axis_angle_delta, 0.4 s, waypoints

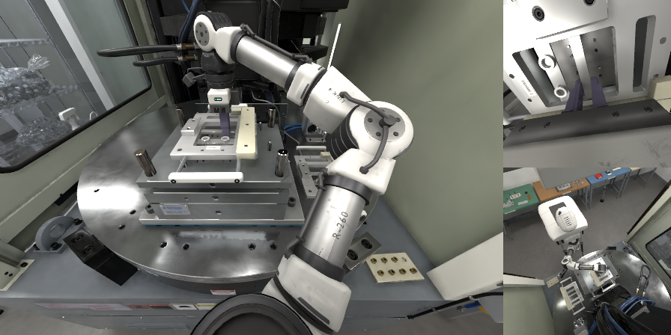R 709 75 451, 0 -2 -100, 100 -1 0, 16. Base. Head 0 40. Camera 257 0 686, 77 0 -64, 0 -100 0

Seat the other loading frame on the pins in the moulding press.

position: -0.2 0.0 0.6; rotation: -0.72 0.68 -0.11 0.4; gripper: 0.0
base: 0.0 -0.1 0.0
